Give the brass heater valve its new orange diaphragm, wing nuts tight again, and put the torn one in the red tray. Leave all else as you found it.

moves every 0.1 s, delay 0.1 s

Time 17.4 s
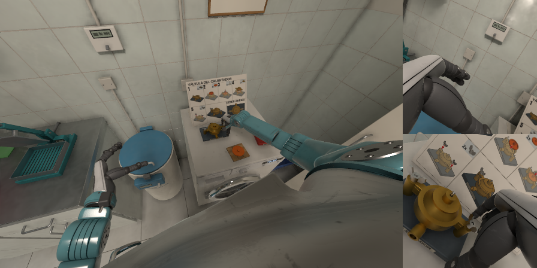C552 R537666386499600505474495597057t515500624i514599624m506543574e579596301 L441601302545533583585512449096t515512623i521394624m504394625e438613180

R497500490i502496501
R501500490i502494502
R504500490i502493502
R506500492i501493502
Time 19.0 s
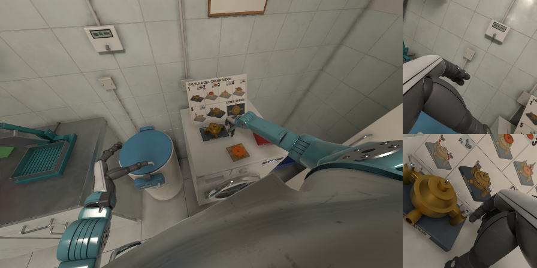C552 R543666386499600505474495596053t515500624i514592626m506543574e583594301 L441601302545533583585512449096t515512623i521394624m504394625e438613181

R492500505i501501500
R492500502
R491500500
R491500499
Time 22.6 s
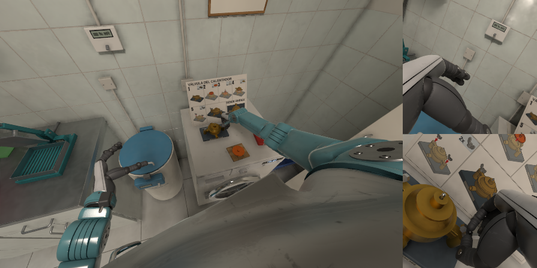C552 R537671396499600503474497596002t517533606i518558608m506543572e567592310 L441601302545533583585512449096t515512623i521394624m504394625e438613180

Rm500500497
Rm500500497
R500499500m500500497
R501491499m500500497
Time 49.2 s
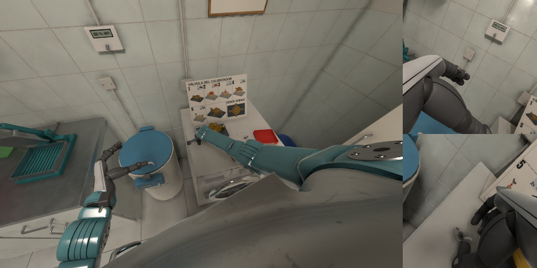C552 R493679375498600504475496597022t516521607i517573608m507543574e544602300 L441601302545533583585512449096t515512623i521394624m504394625e438613180

R517475506500512505500e521504496
R521479509500514507500
R524483509500516508500
R525483509501517508500
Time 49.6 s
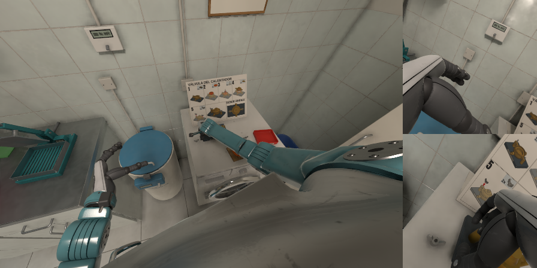C552 R501667378490599505494495600023t517520607i516574608m507543574e556604298 L441601302545533583585512449096t515512623i521394624m504394625e438613180

R525483509501517508500
R525484509500517508500
R525484509500516508500
R525484509501516507500
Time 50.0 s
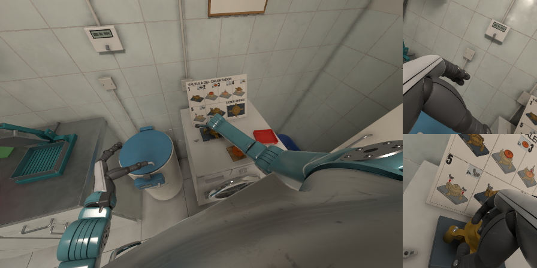C552 R511660382480598509520495598023t517520607i516574608m507543574e561605295 L441601302545533583585512449096t515512623i521394624m504394625e438613180

R525484509501517507500
R523486508501516507500
R518495506500513506500
R513506504500509504500
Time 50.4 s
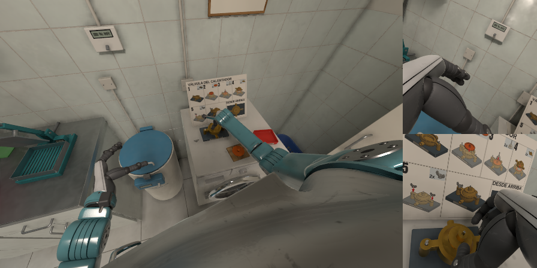C552 R520654386473595515540497591023t517520607i516574608m507543574e563606294 L441601302545533583585512449096t515512623i521394624m504394625e438613180

R507515503500505502500
R503518502
R501512500
hold
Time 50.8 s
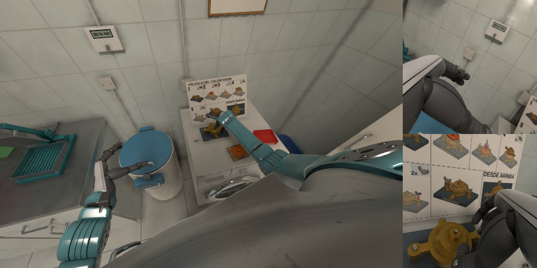C552 R524659387471594518548499587023t517520607i516574608m507543574e562607293 L441601302545533583585512449096t515512623i521394624m504394625e438613180

hold
hold
R495505507
R491510513
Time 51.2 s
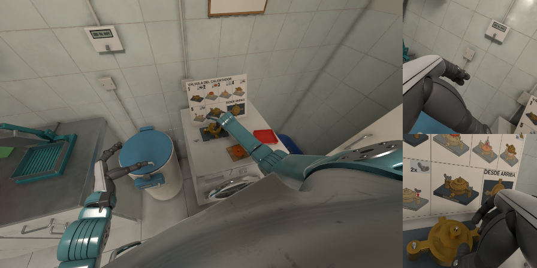C552 R524660387471594518548499588023t517520607i516574608m507543574e562607293 L441601302545533583585512449096t515512623i521394624m504394625e438613181

R491512512
R495512508501500500500
R498512503
R499511501
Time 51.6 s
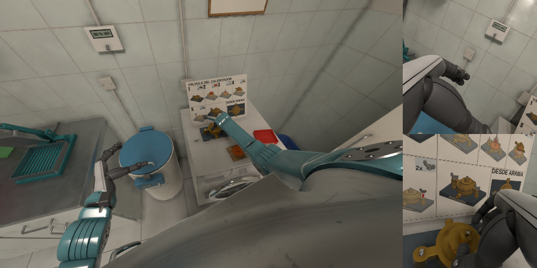C552 R521665391471594518548498588023t517520607i516574608m507543574e556605297 L441601302545533583585512449096t515512623i521394624m504394625e438613180

R500508500
hold
R500500500
hold
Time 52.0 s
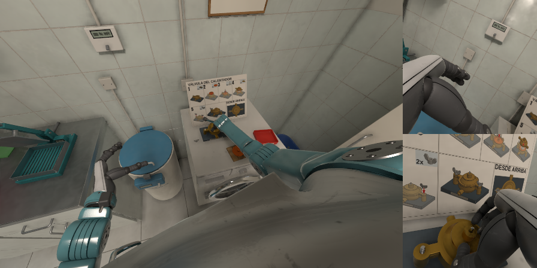C552 R521668392471594518548498588023t517520607i516574608m507543574e554604298 L441601302545533583585512449096t515512623i521394624m504394625e438613180

Rt500503500i500497500
Rt501506500i501495500
Ri501495500
Ri501495500
Ri500495500
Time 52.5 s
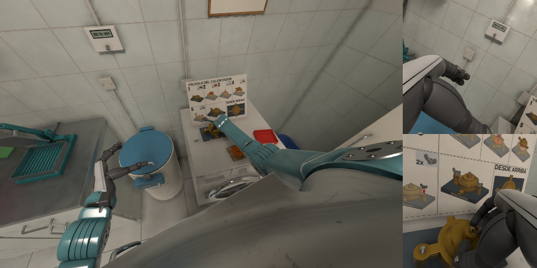C552 R521668392471594518548498588016t517525607i517569608m507543574e554604297 L441601302545533583585512449096t515512623i521394624m504394625e438613180

Ri500495500
Rt500502500i501495500
Rt500503500i501495500
Rt500504500i500499500
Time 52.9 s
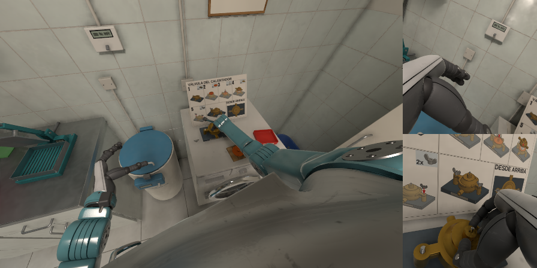C552 R521668392471594518548498588010t517528607i518563608m507543574e554604297 L441601302545533583585512449096t515512623i521394624m504394625e438613180

Rt500504499
Rt500504499
Rt500500499i500497499
Rt500503498i501493497m500500498
Rt501507496i502489495m500500497
Rt501509496i502489494m500500497
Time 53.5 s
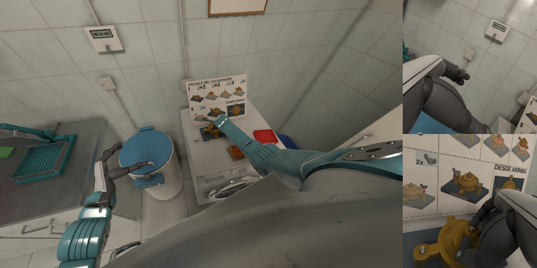C552 R521668392471594518548498588007t517531606i518562608m507543572e554604297 L441601302545533583585512449096t515512623i521394624m504394625e438613180

Rt501510496i502489495m500500497
Rm500500497
Rm500500497
Ri502488494m500500497
hold
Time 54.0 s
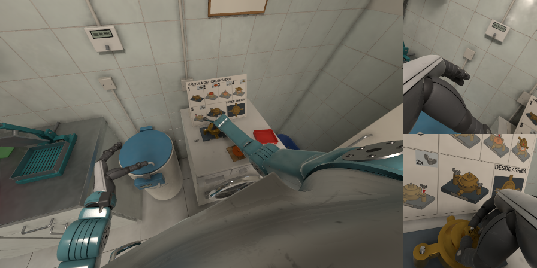C552 R521668392471594518548498588006t517531606i518562608m507543569e554604298 L441601302545533583585512449096t515512623i521394624m504394625e438613180

R500497500m500500497
R500493500
R500484501m500500497
R500476500e510500500
